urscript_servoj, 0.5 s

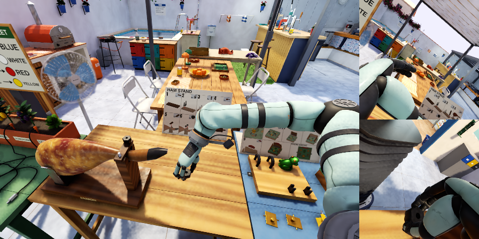R joints 72 73 -74 116 140 -69 -45, 361 -165 242, 0 0 -100, -33 94 0, 24, tips 13 20 104, 18 55 105, 4 57 106. L joints 71 81 -74 73 -149 -58 0, 570 306 457, -7 -100 -6, -100 7 -6, 81, tips 12 18 99, 18 -97 100, 4 -98 101. Torso joints 331. Base. Head -21 34. Camera 100 -31 676, 75 -30 -59, -36 -93 2
servoj([1.2653, 1.2781, -1.2997, 2.0212, 2.4519, -1.1996, -0.7836]) # right
rq_move(180) # right
set_thumb([0.013, 0.020, 0.104]) # right
set_index([0.018, 0.055, 0.105]) # right
set_middle([0.004, 0.057, 0.106]) # right
servoj([1.2442, 1.4080, -1.2958, 1.2726, -2.6012, -1.0206, 0.0065]) # left
rq_move(0) # left
set_thumb([0.012, 0.018, 0.099]) # left
set_index([0.018, -0.097, 0.100]) # left
set_middle([0.004, -0.098, 0.101]) # left
set_torso([0.331])
set_base([0.000, 0.000, 0.0000])
set_head([-0.3667, 0.5921])

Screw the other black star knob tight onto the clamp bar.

servoj([1.5258, 1.0881, -1.2878, 1.8308, 2.5706, -1.2914, -0.5386]) # right
rq_move(226) # right
set_thumb([0.014, 0.032, 0.101]) # right
set_index([0.017, 0.047, 0.103]) # right
set_middle([0.004, 0.053, 0.104]) # right
servoj([1.2469, 1.4079, -1.2963, 1.2704, -2.6022, -1.0218, 0.0097]) # left
set_index([0.018, -0.098, 0.099]) # left
set_middle([0.003, -0.098, 0.101]) # left
set_base([0.000, 0.000, -0.0002])
set_head([-0.3676, 0.5942])
